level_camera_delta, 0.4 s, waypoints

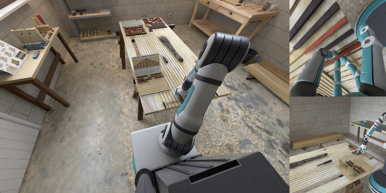R 327 753 506, 1 100 9, -97 3 -23, 11, tips 0 -14 146, 89 -29 145, 8 11 145, -9 11 145, -89 -29 145. Base. Head -15 56. Camera 1538, 0 83 56, 100 0 0

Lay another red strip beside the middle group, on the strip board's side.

R501505500500500500489t500507496i500500500m499494497r501494497l500500500 B500500500 E501500
